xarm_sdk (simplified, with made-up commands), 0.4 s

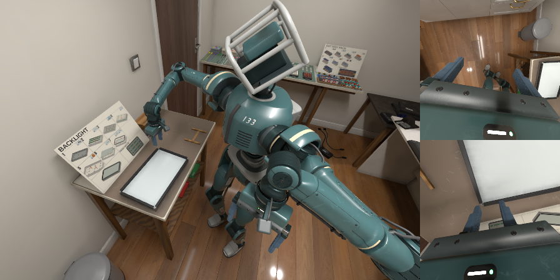R 354 -342 146, 1 0 -100, 79 61 1, 40. L 302 330 386, 22 10 -97, 38 -92 0, 110. Base. Camera 512 431 884, -39 -61 -69, -87 49 5
right.set_servo_cartesian([354.2, -341.6, 146.2, 179.5, 0.4, 127.8])
right.set_gripper_position(310)
left.set_servo_cartesian([302.4, 330.4, 385.7, -179.7, -14.0, 22.5])
left.set_gripper_position(850)
base.move(0.0, 0.0, 0.0)

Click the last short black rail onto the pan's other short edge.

right.set_servo_cartesian([282.5, -430.0, 161.6, 179.9, 0.2, 127.8])
